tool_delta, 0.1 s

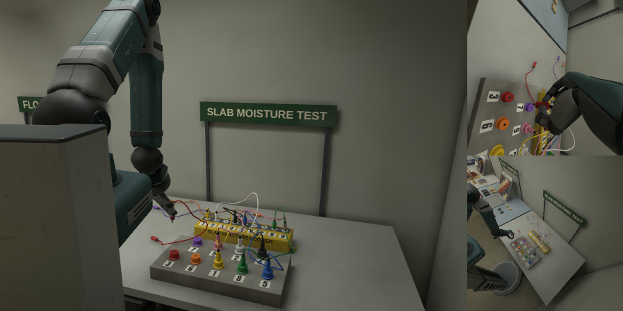R -182 410 851, 49 87 7, -46 19 87, 2, tips 18 34 108, 18 56 110, 7 45 63. Base. Camera 597, 0 25 97, 100 0 0

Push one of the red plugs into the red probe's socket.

R521507541485484510498t503527480i506474478m500500500 B500500500
